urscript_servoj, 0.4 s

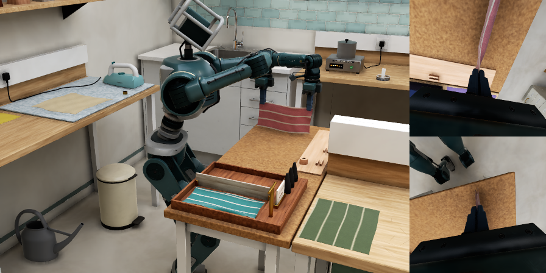R joints 112 -9 -95 83 -67 85 -73, 351 138 1015, 0 -1 -100, 29 96 -1, 2. L joints 98 14 -87 63 -85 98 -147, 561 75 1015, 0 0 -100, 29 96 0, 2. Torso joints 361. Base. Camera 439 -1935 1642, -16 92 -36, 99 17 0
servoj([1.9463, -0.1621, -1.6662, 1.4445, -1.1775, 1.4775, -1.2827]) # right
rq_move(250) # right
servoj([1.7115, 0.2514, -1.5189, 1.1026, -1.4877, 1.7084, -2.5721]) # left
rq_move(250) # left
set_torso([0.361])
set_base([0.000, 0.000, 0.0000])

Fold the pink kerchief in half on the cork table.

servoj([1.9313, -0.0962, -1.6869, 1.5562, -1.2018, 1.4407, -1.2457]) # right
rq_move(245) # right
servoj([1.6891, 0.2152, -1.5264, 1.1138, -1.4979, 1.6832, -2.5278]) # left
rq_move(244) # left
